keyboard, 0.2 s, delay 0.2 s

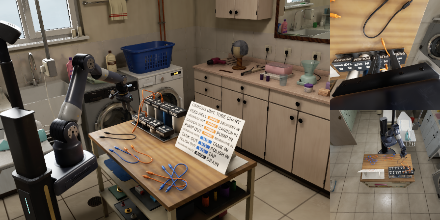R -301 743 1897, 6 97 22, -79 -9 61, 28. Base. Camera 935, -2 37 93, 100 6 0

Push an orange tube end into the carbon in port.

> d8 f41 w11 k4 j1
